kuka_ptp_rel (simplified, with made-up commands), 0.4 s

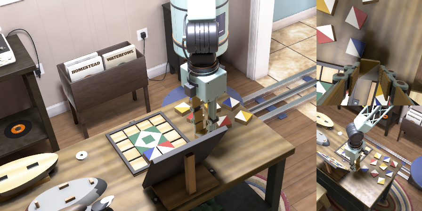R joints 34 53 86 0 41 -130, 767 -504 86, 0 0 -100, 100 9 0, 47. Torso joints 146. Camera 1565 -1041 944, -71 34 -61, 49 87 -9

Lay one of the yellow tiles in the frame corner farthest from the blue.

PTP_REL {A1 4.23, A2 -3.26, A3 8.22, A4 -0.28, A5 -5.11, A6 -2.38}
GRIP(41.1)
